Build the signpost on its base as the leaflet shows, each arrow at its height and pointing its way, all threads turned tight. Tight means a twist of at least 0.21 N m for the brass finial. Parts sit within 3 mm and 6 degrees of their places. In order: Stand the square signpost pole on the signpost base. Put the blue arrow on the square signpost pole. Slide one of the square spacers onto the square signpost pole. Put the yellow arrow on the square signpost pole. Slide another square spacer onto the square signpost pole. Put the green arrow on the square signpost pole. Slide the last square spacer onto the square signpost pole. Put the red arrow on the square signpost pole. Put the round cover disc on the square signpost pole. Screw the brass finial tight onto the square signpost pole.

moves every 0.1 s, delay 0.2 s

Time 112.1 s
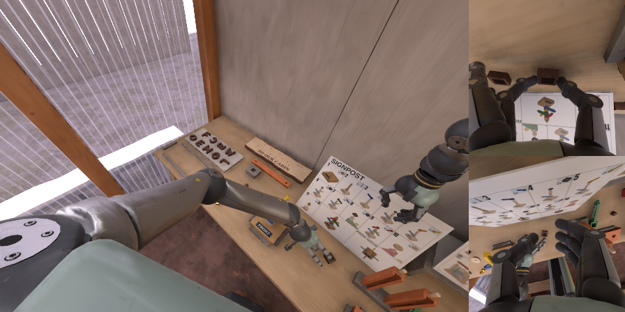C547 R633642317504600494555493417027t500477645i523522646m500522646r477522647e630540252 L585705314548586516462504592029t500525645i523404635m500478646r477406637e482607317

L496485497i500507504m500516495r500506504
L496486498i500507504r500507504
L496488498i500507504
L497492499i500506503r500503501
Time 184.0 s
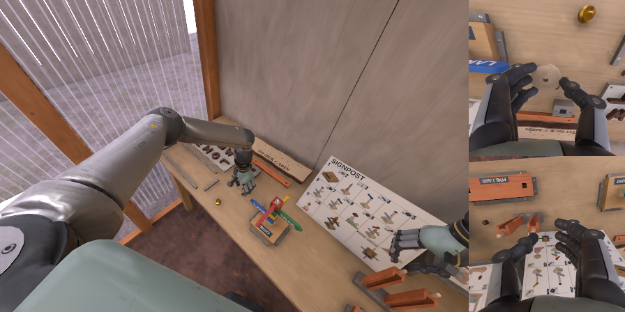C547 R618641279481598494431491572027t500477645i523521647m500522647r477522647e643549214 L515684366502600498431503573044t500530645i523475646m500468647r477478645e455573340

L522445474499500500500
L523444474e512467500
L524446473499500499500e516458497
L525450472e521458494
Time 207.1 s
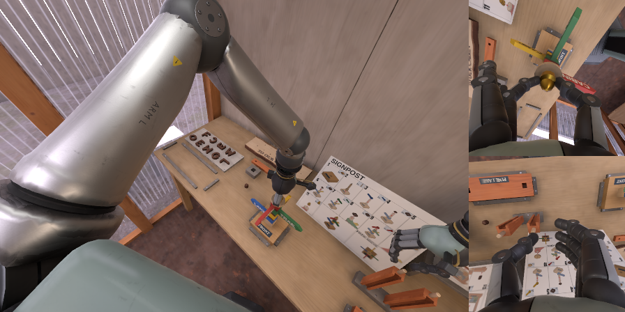C547 R618641280481598494431491572027t500477645i523521647m500522647r477522647e643549215 L543650332505600504455506411021t500521644i523415642m500482646r477422645e486521323

Lm500500499
Lt500502500m500499499
Lt500503500m500498499
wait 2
L498500499500499500500t500500499
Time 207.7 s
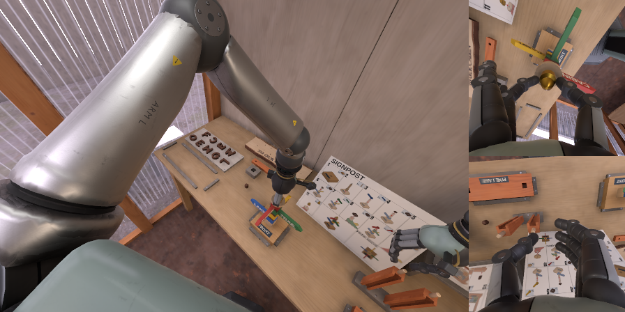C547 R618641280481598494431491572027t500477645i523521647m500522647r477522647e643549215 L543649332505600504455506411027t500525645i523415642m500480646r477422645e486521323

L499499499500489501500
L499497499500476501500
L499497499499462501500t500499500
L499498499499450501500e492521514
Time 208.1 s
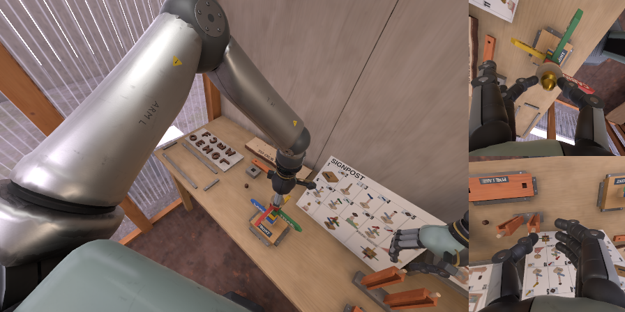C547 R618641280481598494431491572027t500477645i523521647m500522647r477522647e643549215 L544649332504600505466506406030t500526644i523415642m500478645r477422645e487522324

L498498499499444501500i500497498m500499500r500495498e487531520
L497498500498442501500i500491494m500498501r500487493
L497497500498442501500t500501501i500490493r500486492
L498497499499443500500i500490493m500498501r500486492
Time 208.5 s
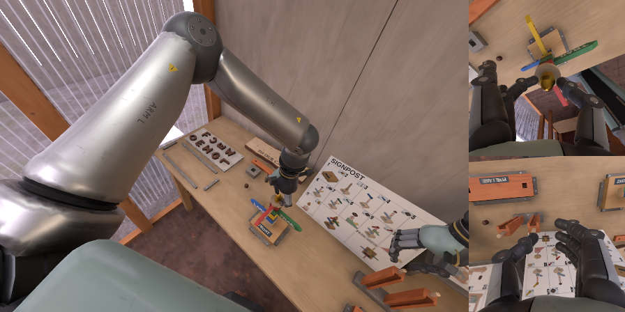C547 R618641280481598494431491572027t500477645i523521647m500522647r477522647e643549215 L544648332500600504540504408029t500525644i523414642m500478645r477420644e481532330

L499498498500443500500i500491493r500488491
L498499498500443500500i500492493r500490492
L498500499500442500500r500493494
L498500500500442500500i500496496r500495496e498515504
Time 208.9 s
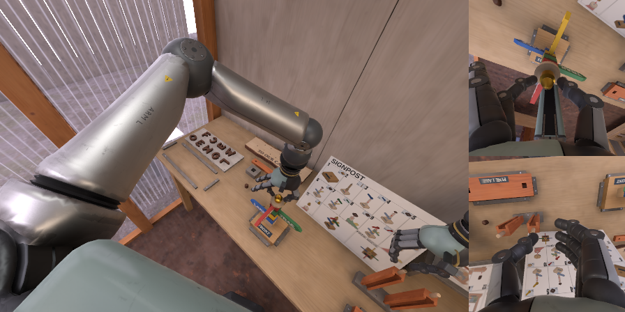C547 R618641280481598494431491572027t500477645i523521647m500522647r477522647e643549214 L544647332498600501592503461032t500526645i523403634m500476646r477405635e479537333

L499500499500442501500i500498498
L499500498500443500500e497512503
L498500498500442500500
L499499499500443500500i500495495e499506501
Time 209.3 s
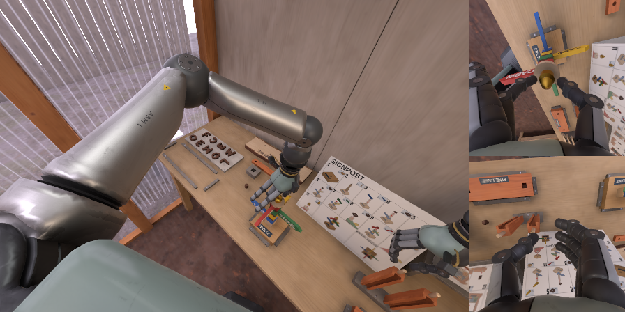C547 R618642280481598494431491572027t500477645i523521647m500522647r477522647e643549215 L544647331498600499583503555032t500526645i523402633m500476646r477398629e476545336

L499499499500443501500
L499499499500442501500e499505501
L498500499500443500500e497500501
L498499500501443500500e497499501
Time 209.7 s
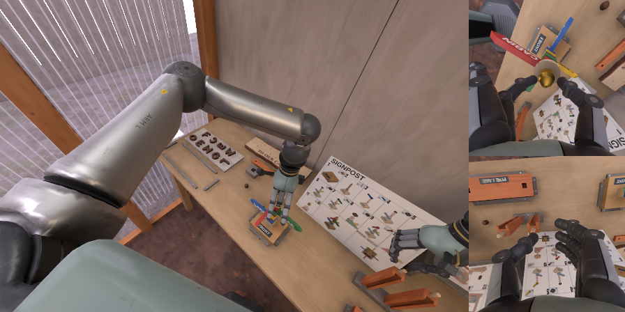C547 R618641280481598494431491572027t500477645i523521647m500522647r477522647e643549215 L544647331499600497511503599032t500526645i523402633m500476646r477397629e475548337

L499499499501442500500
L499499499500442500500e498503501
L498500500500443500500
L499499500500443500500e501502500
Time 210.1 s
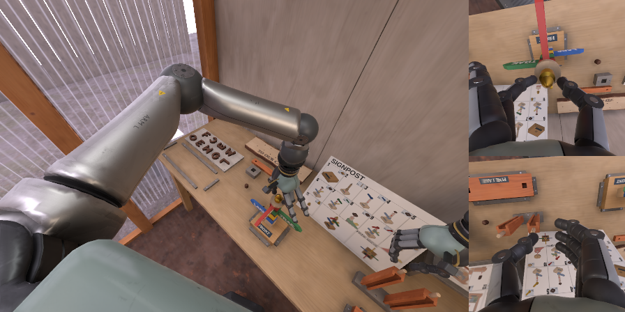C547 R618641280481598494431491572027t500477645i523521647m500522647r477522647e643549215 L544647331502600499440502580032t500526645i523402633m500476646r477397629e473549337

L498500499500443500500e503500499
L498499499500442500500e502496499
L498499499500442500500e503501499
L499498500500443500500e503498499
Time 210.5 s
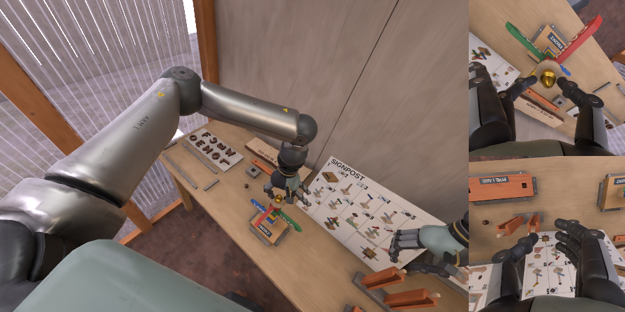C547 R618641280481598494431491572027t500477645i523521647m500522647r477522647e643549215 L544647332502600501400502495032t500526645i523402633m500476646r477397629e473549337

L498500500500452500500e503498499
L498499499500462500500t500499500m500501500
L498499499500478500500t500495500m500504500
L498499499500492500500t500492500m500508500
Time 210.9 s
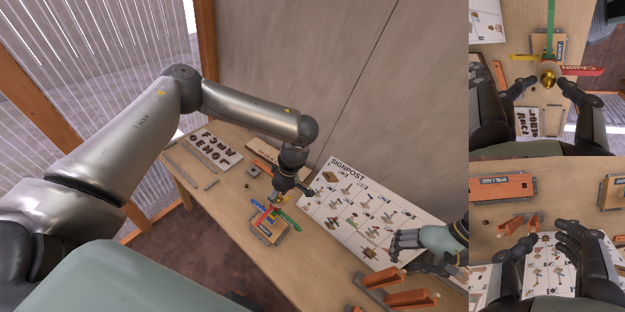C547 R618641280481598494431491572027t500477645i523521647m500522647r477522647e643549215 L544647332502600502433503426032t500526645i523402633m500476646r477397629e473549337

Lm500505500
Lm500505500
Lt500498499m500503499
L499500500500501500500t500495498i500497497m500509497r500503503
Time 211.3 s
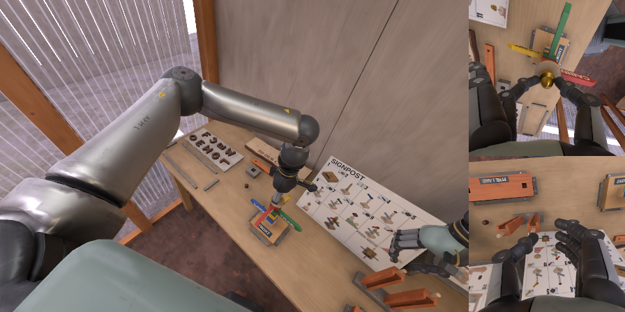C547 R618641280481598494431491572027t500477645i523521647m500522647r477522647e643549215 L544647332501600502443503418023t500521645i523402633m500481647r477397629e473550337

L499500500500511500500i500498499r500505505
L499500499500524500500t500494498i500499499m500509497
L499500499500539500500i500499499r500503502e503490498
L498500499500551499500r500501501
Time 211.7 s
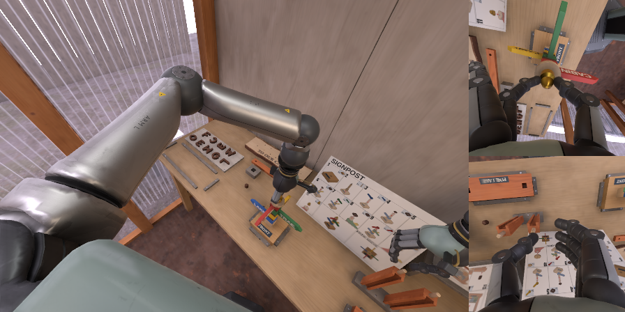C547 R618641280481598494431491572027t500477645i523521647m500522647r477522647e643549215 L544647332501600502434502425019t500520645i523402633m500484646r477400632e473549337

L499500499500557499500i500503502r500501501
L499500499500557500500t500494498r500503502e505486496
L499500500500558500500t500493498i500504503m500507498r500501501
L499499500500558499500i500504503m500508498r500501500e508484494
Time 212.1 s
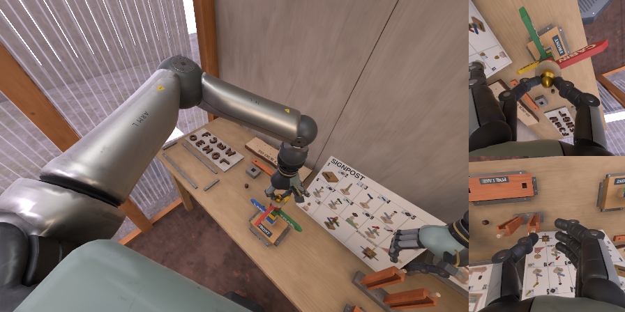C547 R618641280481598494431491572027t500477645i523521647m500522647r477522647e643549215 L544647332503600500400503491018t500520645i523403634m500484646r477402633e474545337

L499499499500558499500t500492498i500505503m500510497r500502502
L498499499500558500500t500492497i500505503m500511496r500503502
L498499499500557500500t500491497i500504503m500513495r500505504e512486491
L499499500500557499500t500490497i500503502m500514495r500503502
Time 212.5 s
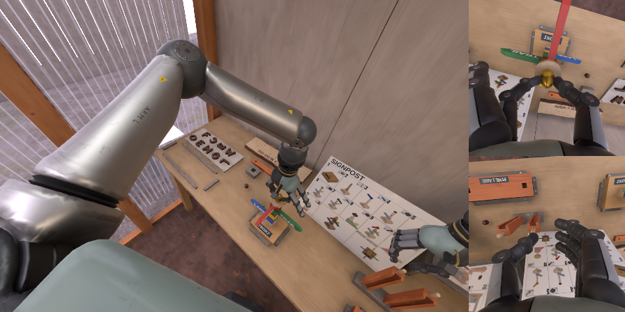C547 R618642280481598494431491572027t500477645i523521647m500522647r477522647e643549215 L544647331502600498430502571017t500519645i523408638m500484646r477405635e476537334

L499499500500558499500t500489496i500504502m500515494r500503502
L499498500500558500500i500504502m500517494e515484488
L498498500501558500500t500488495i500504502m500518493r500503502e513488490
L499499499501558499500t500487495i500503502m500519492r500504502e507496495
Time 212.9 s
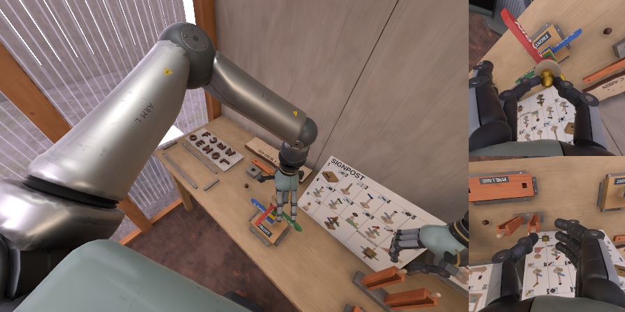C547 R618641280481598494431491572027t500477645i523521647m500522647r477522647e643549215 L544647331499600497519503598016t500518645i523414641m500484646r477409639e482529329

L499499499500558499500t500486494i500504502m500520491r500504503e503502499
L498499500500557500500t500485494i500504502m500521491r500504502e503504500
L498499500500557500500t500484494i500504502m500522490r500504502e502504501
L498499499500558499500i500504502r500501501e500504502
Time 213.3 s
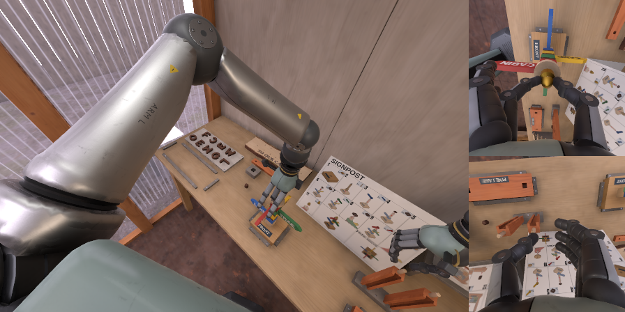C547 R618641280481598494431491572027t500477645i523521647m500522647r477522647e643549215 L544647332498600498582503558016t500518645i523417642m500485646r477412641e484528328

L499499499500557499500r500503502e500503501
L499499499501557499500e502501499
L499499500501559499500i500502501r500499499e501501500
L499499500500558500500r500499499
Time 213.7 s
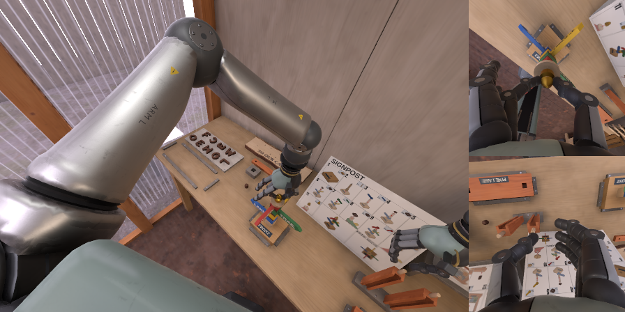C547 R618641280481598494431491572027t500477645i523521647m500522647r477522647e643549215 L544648332497600500597503475015t500518645i523421644m500485646r477415643e484529328

L499499500500558500500e501499499
L499499500500557499500r500502501
L498498499500557499500
L499498499500557499500r500503501
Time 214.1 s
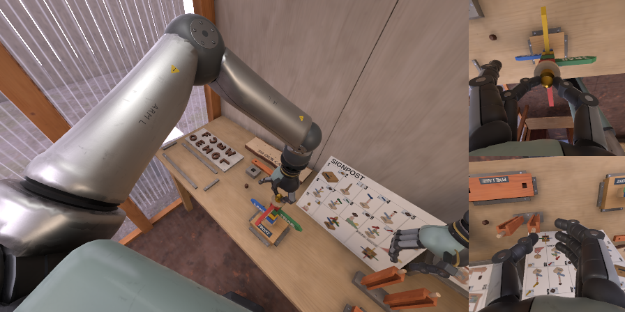C547 R618641280481598494431491572027t500477645i523521647m500522647r477522647e643549215 L544648332499600503532503405015t500518645i523422645m500485646r477416642e484527327

L499498499500549500500
L499498499500538500500e510488488
L499498500500522500500r500504501
hold
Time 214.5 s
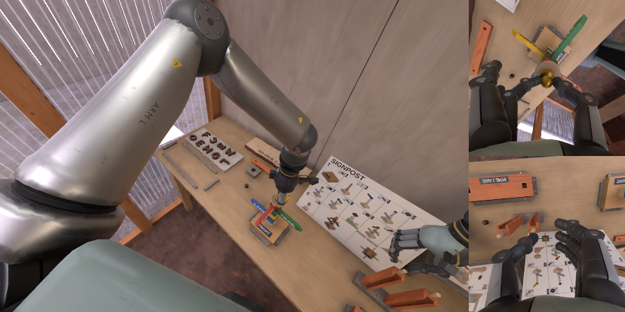C547 R618641280481598494431491572027t500477645i523521647m500522647r477522647e643549215 L544648332500600502467502406015t500518645i523422645m500485646r477419644e487523324

L498497500500501499500
L498498499
hold
L499498499t500487495m500519492
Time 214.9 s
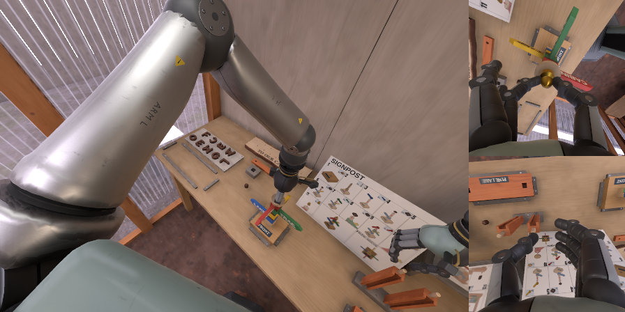C547 R618641280481598494431491572027t500477645i523521647m500522647r477522647e643549215 L544648332501600502455502411015t500518645i523422645m500484646r477423645e488520322

Lt500495498m500508497
Lt500501500m500500501
Lm500499500
Lt500501500
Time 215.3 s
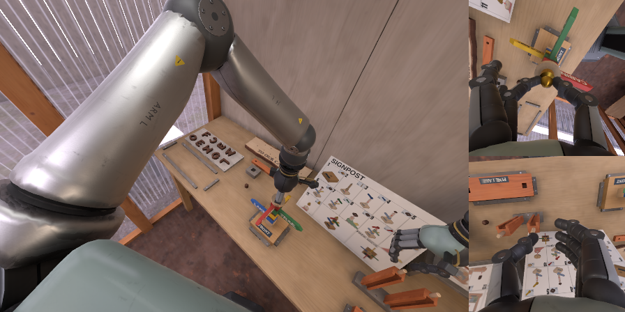C547 R618641280481598494431491572027t500477645i523521647m500522647r477522647e643549215 L544648332501600502455503411018t500519645i523422645m500483647r477423645e488520322

Lt500501500m500500499
Lt500502500i500497499m500498499r500497499
Lt500504499m500496499
Lt500505500
Lt500503500
L498499499500499500500i500498499r500498499
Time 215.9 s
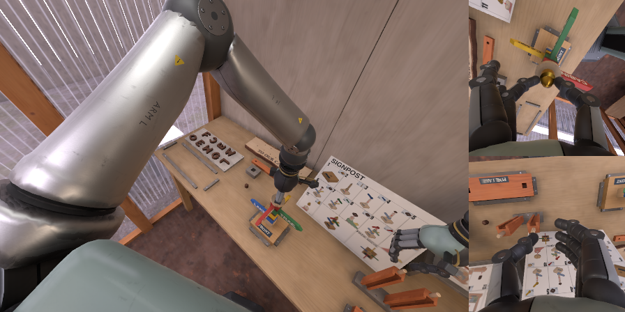C547 R618641280481598494431491572027t500477645i523521647m500522647r477522647e643549215 L544647332501600502455503411024t500522645i523420644m500480646r477420644e488520322

L498499499500489500500t500502500i500489493m500497501r500488493
L498500499500476500500i500486492r500484490
L498500500500461500500i500487491r500484490
L498501499500450500500i500488491r500488491e492521515
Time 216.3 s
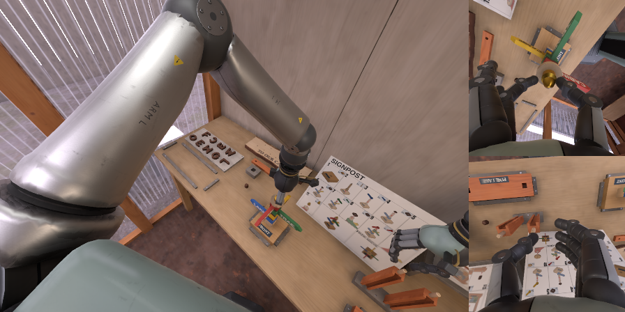C547 R618641280481598494431491572027t500477645i523521647m500522647r477522647e643549215 L544647332501600503472503404030t500525645i523411639m500477646r477411639e487521323

L498501499500444500500i500494495r500492494e486531521
L497501499500443501500i500496496r500495496
L497501499500443501500
L498500498500442500500i500496497
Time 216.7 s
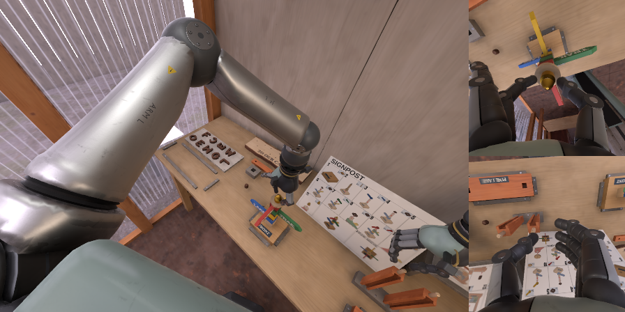C547 R618642280481598494431491572027t500477645i523521647m500522647r477522647e643549215 L544648332499600503540503408032t500526645i523404635m500476647r477400631e483529329

L498500498500442500500i500496497
L498500499500443500500
L498500499500443500500i500496497
L498500499500443501500i500496496e497514504
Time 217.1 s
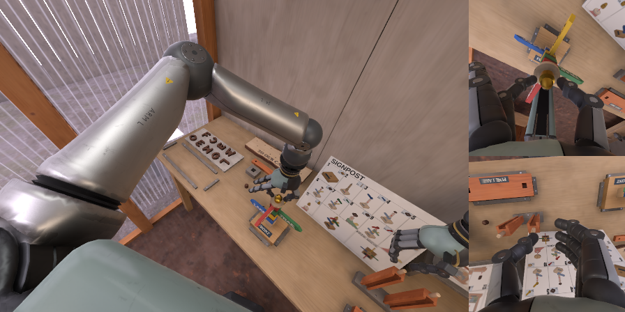C547 R618642280481598494431491572027t500477645i523521647m500522647r477522647e643549215 L544648332498600501596503472032t500526645i523402633m500476647r477398629e479538333

L499500499500442501500e499510502
L499499499500443500500i500496497
L499499498500442500500
L498500498500443501500e498508502
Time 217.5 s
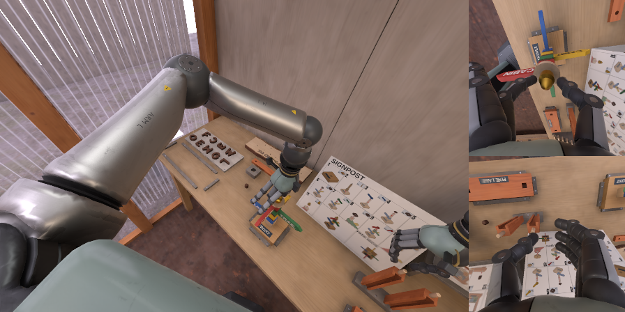C547 R618641280481598494431491572027t500477645i523521647m500522647r477522647e643549214 L544647332498600498577502564032t500526645i523401632m500476647r477398629e476545336

L498500499500443501500i500499499e499503501
L499499499501442500500e499506501
L499500499501443500500e496505502
L499499499500442500500e499499500
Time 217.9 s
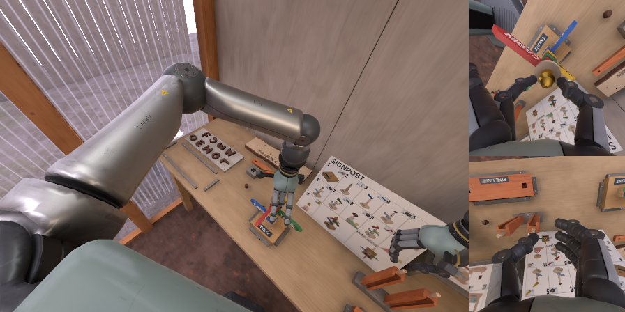C547 R618641280481598494431491572027t500477645i523521647m500522647r477522647e643549215 L544648331499600497512503599032t500526645i523397629m500476647r477398629e475548337

L498499500500442500500
L499499500500442500500e498503501
L498500499500442500500e500502500
L499499499500443500500e501503500
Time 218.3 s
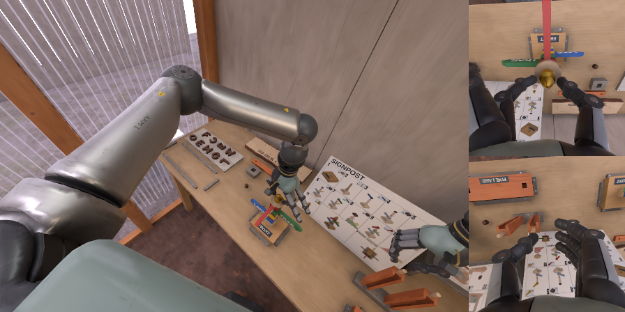C547 R618641280481598494431491572027t500477645i523521647m500522647r477522647e643549215 L544648332502600499424502565032t500526645i523398629m500476647r477398629e473549337

L498499499500443500500e501503500
L498499500500442500500e503499499
L498499500500442500500e503499499
L499499499500443500500
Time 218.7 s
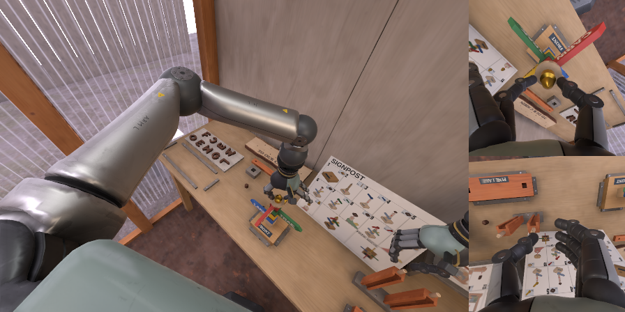C547 R618641280481598494431491572027t500477645i523521647m500522647r477522647e643549215 L544648332502600501401502484032t500526645i523398629m500476647r477398629e473549337

L498500499500451500500e503500499
L498499500500462500500t500499500m500501500
L499498500501478500500t500496500m500505500
L498499499500492500500t500492500m500508500
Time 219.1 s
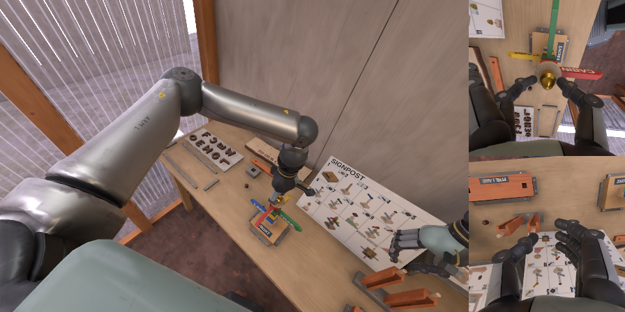C547 R618641280481598494431491572027t500477645i523521647m500522647r477522647e643549215 L544647332502600502437503422032t500526645i523398629m500476647r477398629e473549337

Lt500490500m500505500
Lt500495500m500505500
L499500499t500497498i500501501m500508497r500501501
L499500499500501500500t500497498i500504503m500511496r500504503
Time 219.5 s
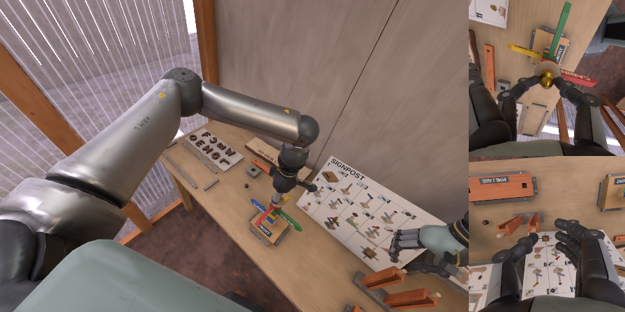C547 R618641280481598494431491572027t500477645i523521647m500522647r477522647e643549215 L544647332502600502443503418023t500520645i523398629m500480647r477398629e473550337

L499500500500511500500t500494498i500505504m500512496r500505505e502494499
L499500500500524500500i500505504m500510497r500506505
L499499499500539500500i500504504r500505504
L498500499500551499500
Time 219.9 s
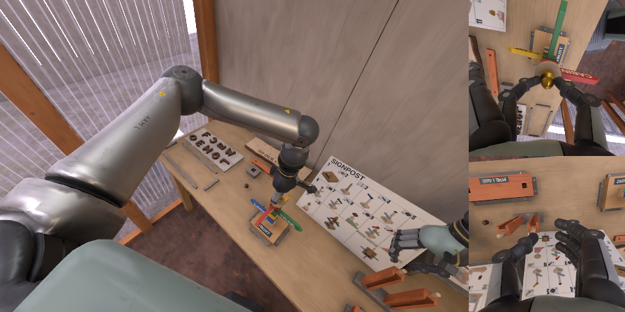C547 R618641280481598494431491572027t500477645i523521647m500522647r477522647e643549215 L544647332502600502434503425020t500521645i523401632m500483646r477401632e474549337

L498500499500557499500e503487497
L499501499500558500500t500494498i500501500m500506498r500501501
L499501499500558500500i500499499r500501501
L499500500500558499500e508485494
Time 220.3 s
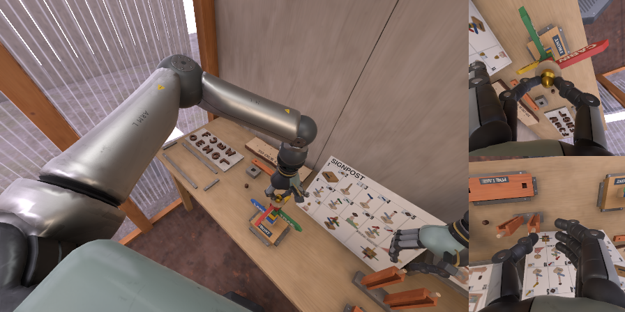C547 R618641280481598494431491572027t500477645i523521647m500522647r477522647e643549215 L544647332502600500400502502018t500520645i523405636m500484646r477405636e475542336

L499500499500558499500i500501501
L498500499500558500500
L498500499500558500500t500494498m500508498e513486491
L499499500500558499500t500493498i500502501m500510498r500501501
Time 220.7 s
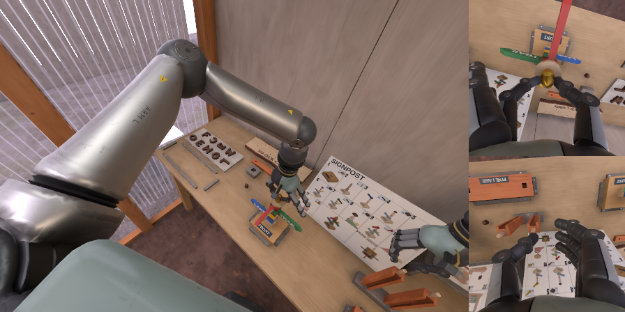C547 R618641280481598494431491572027t500477645i523521647m500522647r477522647e643549215 L544647332502600499429502570018t500519645i523404635m500484646r477406636e477537334

L499499500500557499500t500492498m500511497r500502501
L499499499500557500500t500491497i500502501m500512496e515485488
L498499500501558500500t500490497i500505503m500514495r500501500e513491491
L498500500501558499500t500489496i500506504m500515494r500503502e506500497
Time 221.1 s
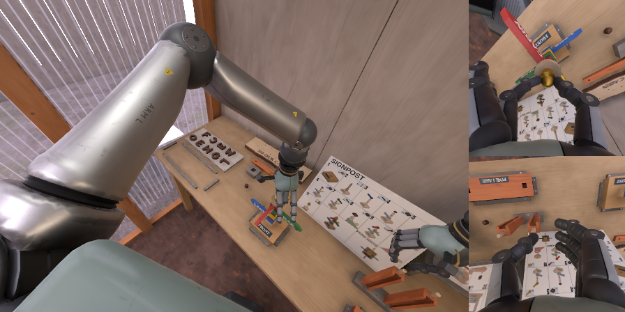C547 R618641280481598494431491572027t500477645i523521647m500522647r477522647e643549215 L544648331499600497519503598017t500519645i523407637m500484646r477408638e483529329

L498500500500557499500t500488496i500506504m500517494r500506503e503504500
L498500500500557500500t500488495i500505503m500518493r500507504e504505500
L499500499500558500500t500487495i500504502m500519492e502505501
L499500499501558499500t500486495i500504502m500520492r500504503e501504501
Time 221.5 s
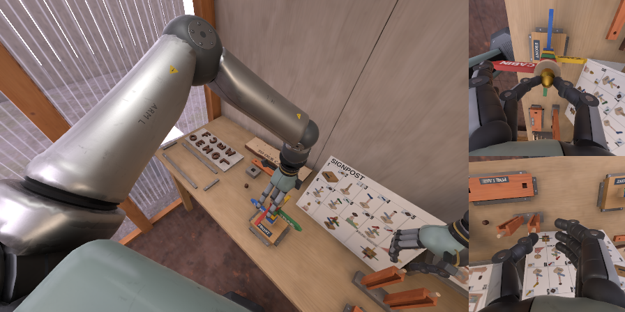C547 R618641280481598494431491572027t500477645i523521647m500522647r477522647e643549215 L543648332498600498582503558016t500518645i523413641m500485646r477412640e484528328

L499500500501557499500t500485494i500504502m500521491r500504502e501503501
L499500500500558499500i500504502m500522490r500505503e502502500
L499500500500558499500e502500499
L499500499500558499500t500484493i500504502m500523490r500504502e500501500
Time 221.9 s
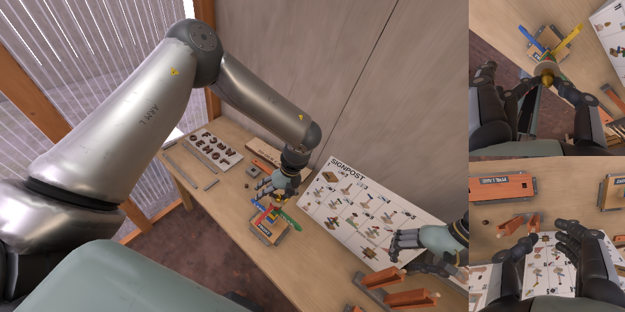C547 R618642280481598494431491572027t500477645i523521647m500522647r477522647e643549215 L544648332497600501593503464016t500518645i523418643m500485646r477418643e484529328

L499500499500558499500
L499500500500557499500
L499499500500558499500
L499499499500557500500
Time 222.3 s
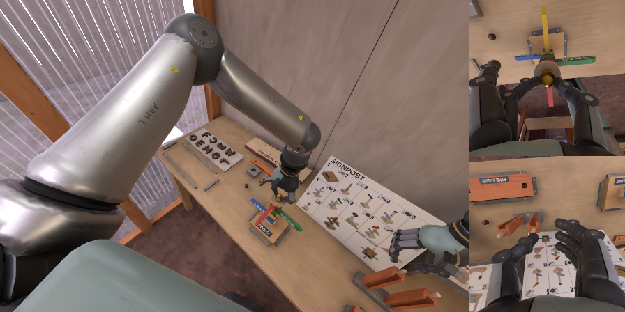C547 R618641280481598494431491572027t500477645i523521647m500522647r477522647e643549215 L544648332499600502543503410015t500518645i523421645m500485646r477421645e484528328

L499499499500549500500
L499499500500538499500
L498498500500523499500
hold
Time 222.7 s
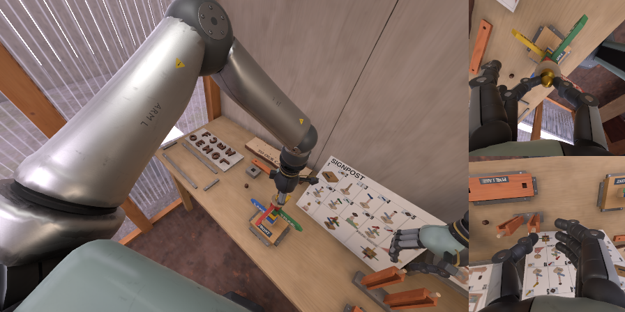C547 R618641280481598494431491572027t500477645i523521647m500522647r477522647e643549215 L544648332501600503462503408015t500518644i523422645m500485646r477422645e488521323

hold
hold
Lt500487495m500519492
Lt500494498m500508497
Lt500501500m500500501
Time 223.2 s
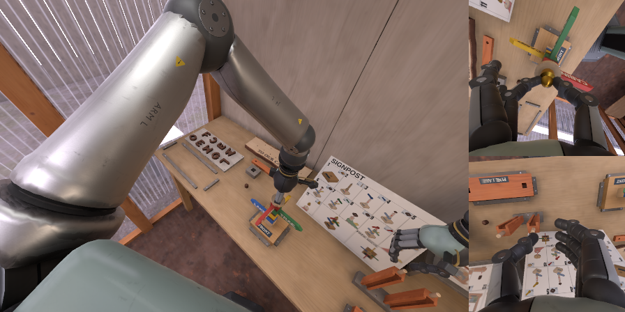C547 R618641280481598494431491572027t500477645i523521647m500522647r477522647e643549215 L544648332501600502455503411015t500518644i523422645m500485646r477422645e488521322

Lm500499500
Lt500501500
Lt500501500m500500499
Lt500502499m500498499
Lt500504499m500496499
Lt500505500
Lt500503500
